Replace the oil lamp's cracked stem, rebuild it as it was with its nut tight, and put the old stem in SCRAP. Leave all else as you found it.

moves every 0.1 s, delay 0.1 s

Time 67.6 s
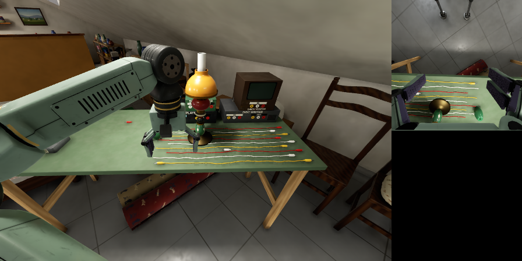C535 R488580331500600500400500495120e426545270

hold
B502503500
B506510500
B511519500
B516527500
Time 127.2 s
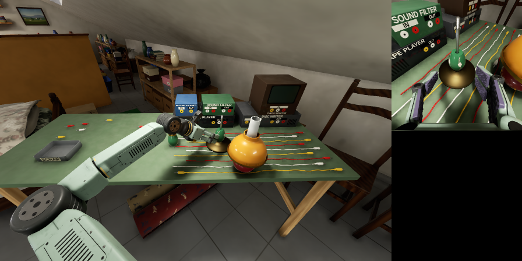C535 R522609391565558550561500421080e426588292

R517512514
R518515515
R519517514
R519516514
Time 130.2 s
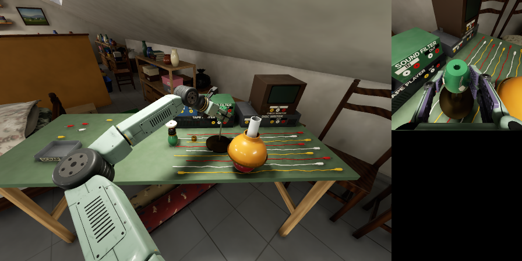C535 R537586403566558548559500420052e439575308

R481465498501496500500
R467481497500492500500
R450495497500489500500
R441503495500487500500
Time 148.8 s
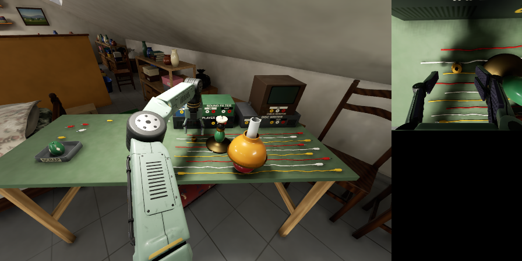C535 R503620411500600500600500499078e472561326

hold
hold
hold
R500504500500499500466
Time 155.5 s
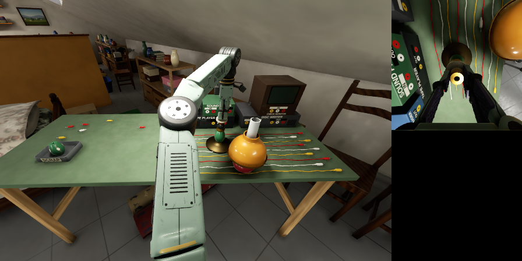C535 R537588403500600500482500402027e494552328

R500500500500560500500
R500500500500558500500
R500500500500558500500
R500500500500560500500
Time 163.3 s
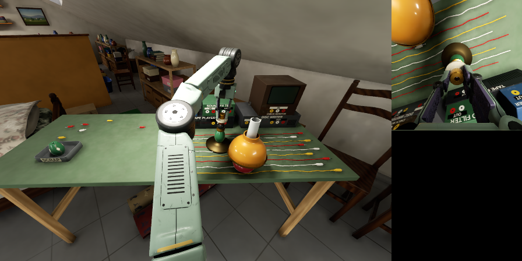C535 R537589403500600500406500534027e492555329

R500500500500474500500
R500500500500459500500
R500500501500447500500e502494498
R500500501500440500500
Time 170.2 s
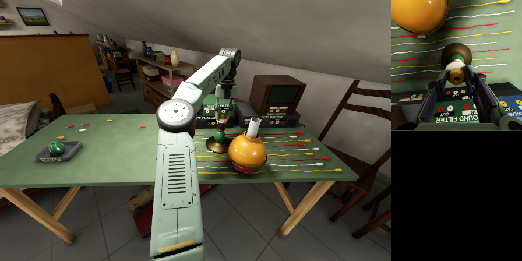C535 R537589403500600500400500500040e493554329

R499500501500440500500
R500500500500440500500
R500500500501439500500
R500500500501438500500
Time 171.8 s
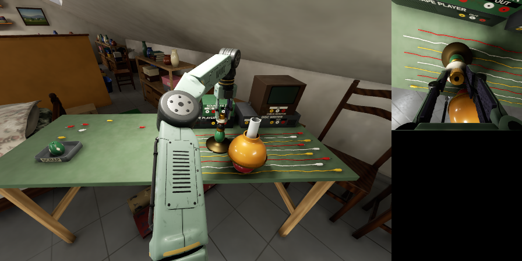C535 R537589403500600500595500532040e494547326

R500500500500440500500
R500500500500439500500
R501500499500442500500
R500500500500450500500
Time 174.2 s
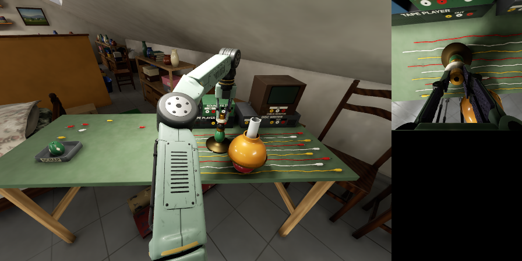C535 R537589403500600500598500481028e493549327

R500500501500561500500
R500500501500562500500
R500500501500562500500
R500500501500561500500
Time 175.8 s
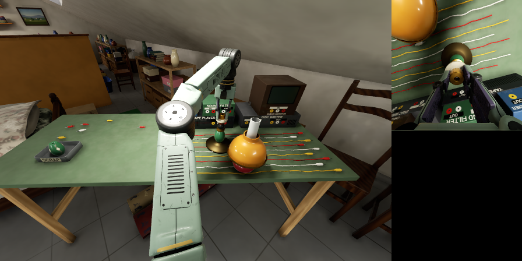C535 R537590403500600500405500532027e492555329

hold
hold
R500500500500500500512
R500500500500497500500
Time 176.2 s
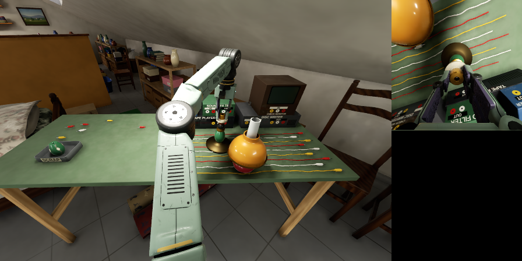C535 R537590403500600500406500535028e492555329

R500500500500487500500
R500500500500474500500
R500500500500458500500e501494498
R500500500500446500500
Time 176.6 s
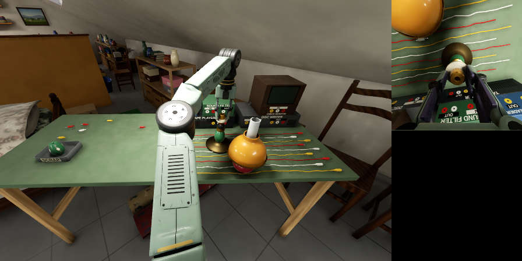C535 R537590403500600500401500511040e492555329

R500499500500438500500
R500499501500438500500
R500500501500439500500
R499500500500439500500
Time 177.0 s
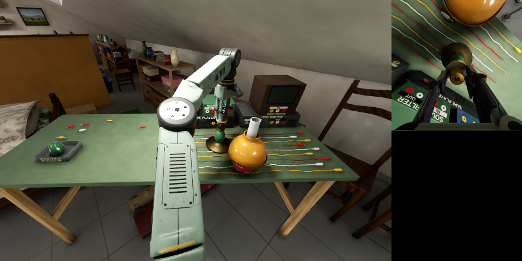C535 R537589403500600500428500431040e493553328

R499500500500438500500
R499500500500437500500
R500500500500438500500
R500500500500439500500
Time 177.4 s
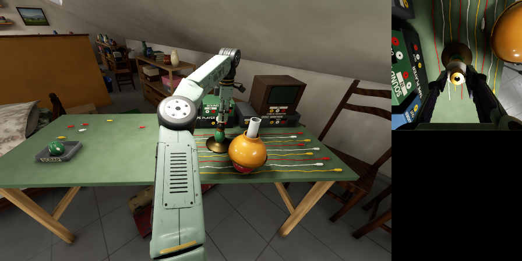C535 R537589403500600500508500400040e493551328

R500500500500439500500
R500500499500437500500
R500500499500438500500
R499500500500438500500
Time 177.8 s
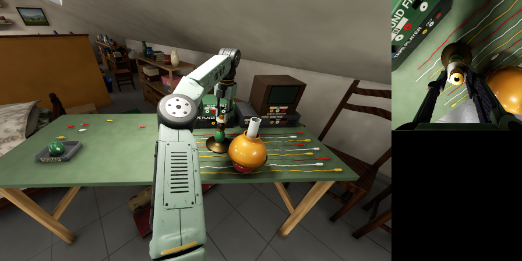C535 R537589403500600500583500444040e493550327

R500500500500439500500
R500500500500439500500
R500500499500438500500
R500500499500439500500
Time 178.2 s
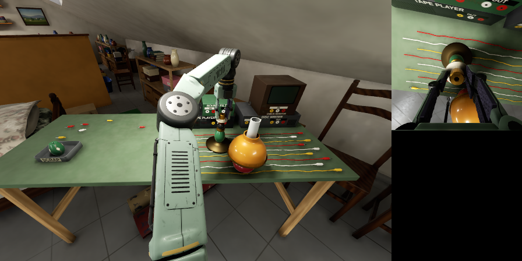C535 R537589403500600500596500528040e493548327

R500500500500439500500
R501500500500437500500e504492497
R500500500500438500500
R500499500500437500500
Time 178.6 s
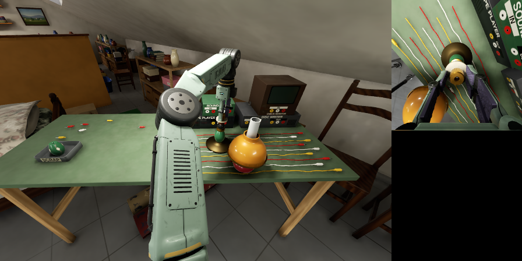C535 R537589403500600500539500592040e494546326

R501500500500439500500
R501500500499440500500
R500500500500447500500
R499499500500460500500
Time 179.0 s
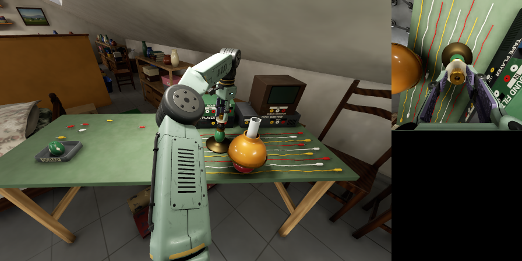C535 R537589403500600500455500589040e495544325

R500500500500477500500
R501500500500491500500
hold
hold
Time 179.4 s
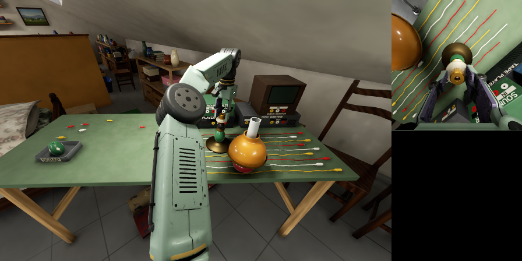C535 R537589403500600500431500572040e496543324

R499500501500501500480
R499500501500503500500
R499501500500513500500
R500501500500526500500
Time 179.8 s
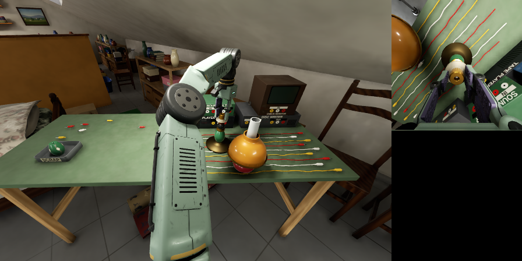C535 R537589403500600500434500575032e496543324

R500500500500542500500
R500500500500552500500
R499500500500558500500
R499500500500560500500
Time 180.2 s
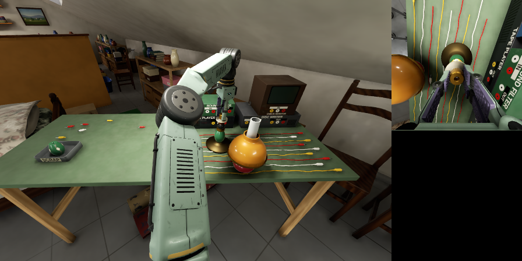C535 R537589403500600500489500599028e495544325

R499500500500561500500
R499500500500560500500
R499500500500560500500
R499500500500560500500
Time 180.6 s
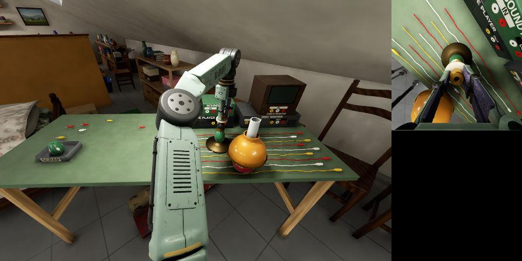C535 R537589403500600500570500572028e493546326

R499500500500561500500
R499500500500561500500
R499500500500560500500
R499500500500560500500
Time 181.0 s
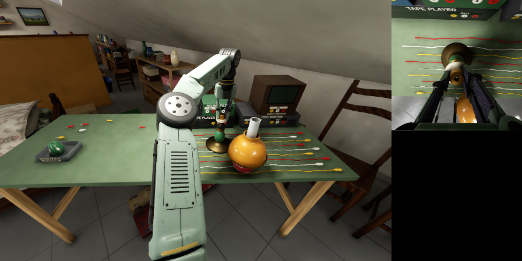C535 R537589403500600500600500494028e493549327

R499500501500561500500
R499500501500560500500
R499500501500560500500
R500500501500560500500
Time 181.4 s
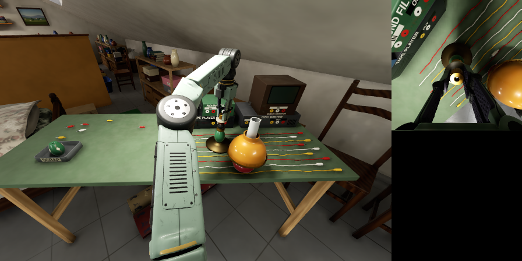C535 R537589403500600500560500420028e493551328

R500500501500560500500
R500500501500561500500
R500500501500561500500
R500500501500560500500
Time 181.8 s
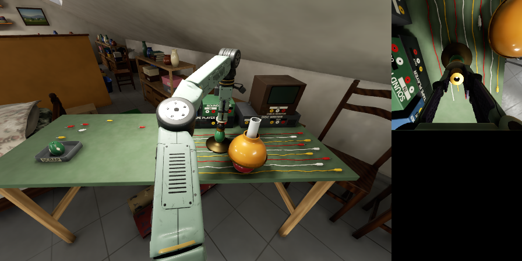C535 R537589403500600500476500403028e493553328

R500500500500560500500
R500500500500559500500
R500500500500550500500
R500500500500540500500
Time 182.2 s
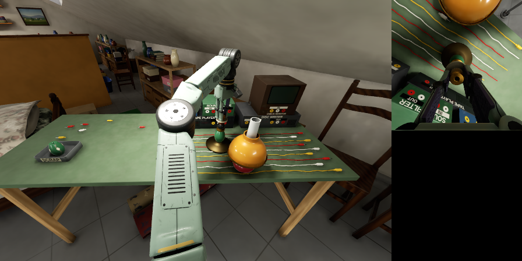C535 R537590403500600500412500452028e493554329

R500500500500523500500
R500500500500510500500
hold
hold
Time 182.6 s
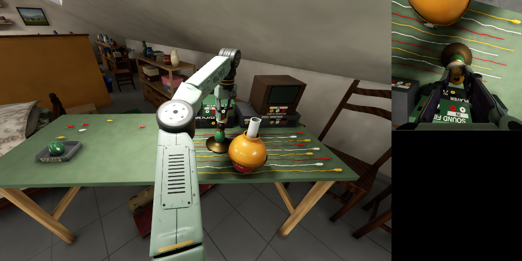C535 R537589403500600500402500478028e493554329

R500500500500512500500
R500500500500523500500
R500500500500528500500
R500500500500527500500
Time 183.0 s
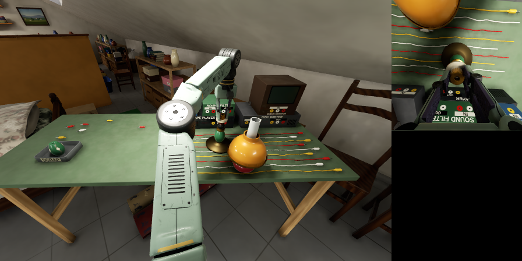C535 R537589403500600500400500498028e493555329

R500500500500518500500
hold
hold
hold
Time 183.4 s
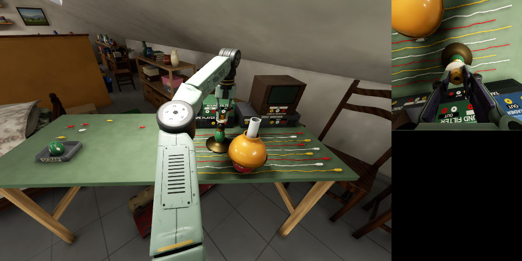C535 R537589403500600499402500518028e493555329

R500500500500501500540
R500500500500501500540
R500500500500500500540
R500500500501500500540
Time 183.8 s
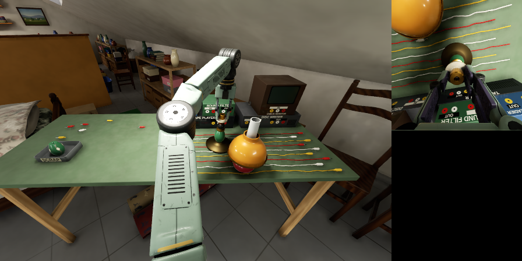C535 R537589403500600499402500519040e493555329

R500500500501500500540
R500500500500500500540
R500500500499500500540
R500500500500500500540
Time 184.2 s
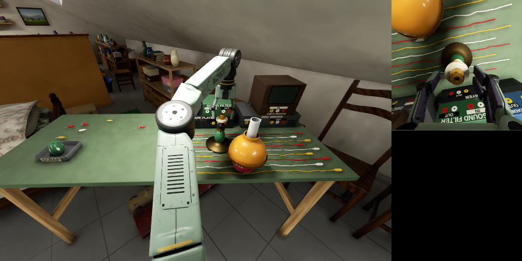C535 R537589403500600500402500519075e492555329

R500500500500500500540
R500500500500500500532
hold
hold
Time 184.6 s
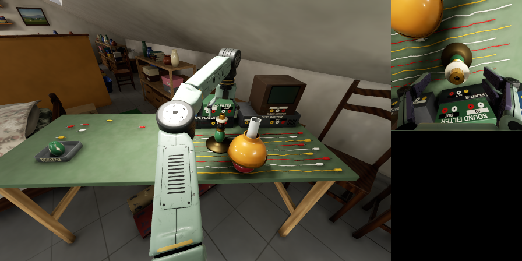C535 R537590403500600500402500519110e493555329

hold
hold
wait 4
R500495500
R500488500
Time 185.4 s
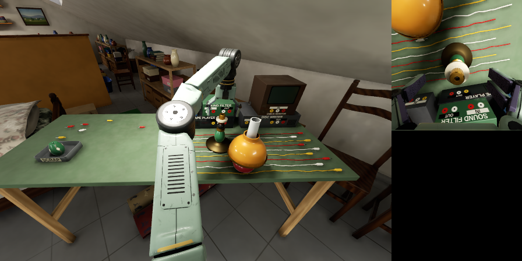C535 R537590403500600500402500519120e493555329

R500478499
R500469499
R497472496
R493484492
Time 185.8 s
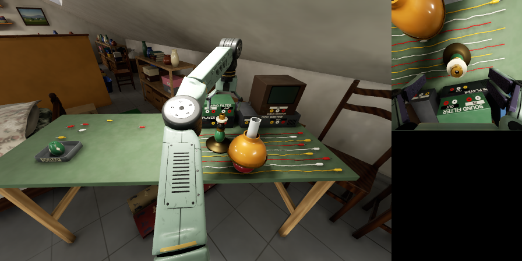C535 R537579403500600500402500519120e497551328

R485498486e467493492
R477507479500501500500e450496490
R470514468499500500500
R465520460497498500500
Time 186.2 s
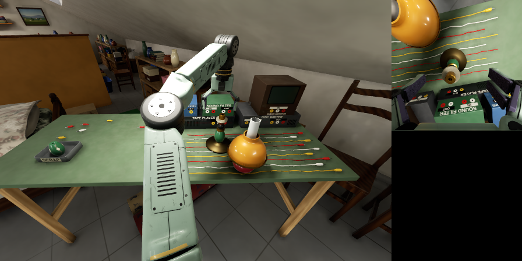C535 R530579396500600500402499519120e486548326

R463524455493495500500
R464527454489491501500
R469532454483484500500
R475537453476476499500
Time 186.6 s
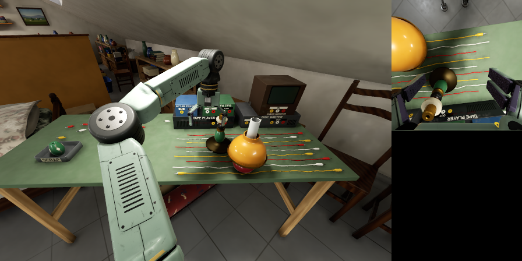C535 R515589378499600491400500510120e462551318

R485540458470469497500e480522496
R500538468466464493500e487521499
R512535479464460487500e486532500
R520531488466459482500
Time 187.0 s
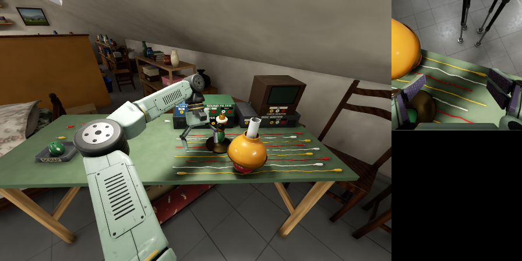C535 R511605362519586454407501464120e451560315

R526528495469459477500
R532526501472458473500
R534523506477459471500
R533519509483463471500
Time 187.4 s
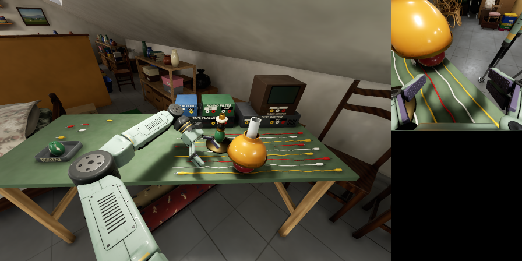C535 R523617360572549451444501417120e441581311

R527514509490470475500
R521511507494477480500
R512506505497486488500
R505502503499493495500
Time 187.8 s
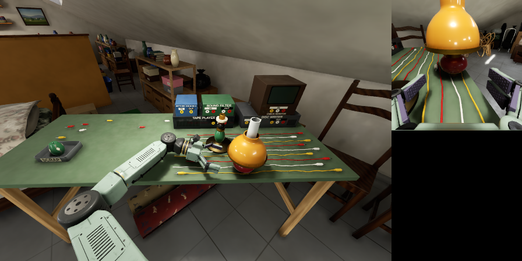C535 R533622363596516479479500402120e432606297

hold
R501500500
hold
R504501499500500500493
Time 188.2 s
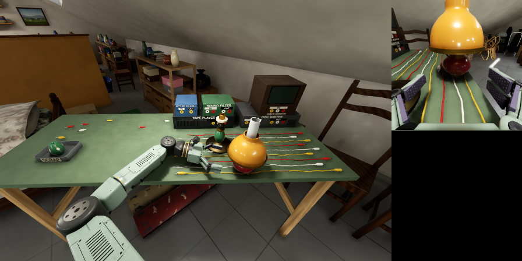C535 R534622364597514483482500402120e431609295

R509502498
R517503497
R524504496
R528504495
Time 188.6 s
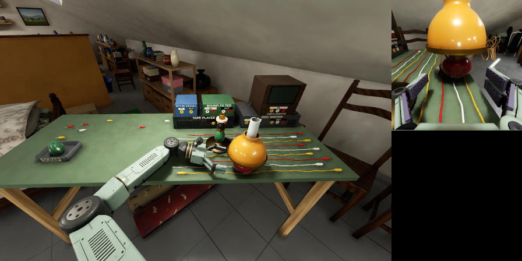C535 R539623363597514483482500402113e432610296

R529504495
R530504495
R529504495e509502510
R526503496e508499510
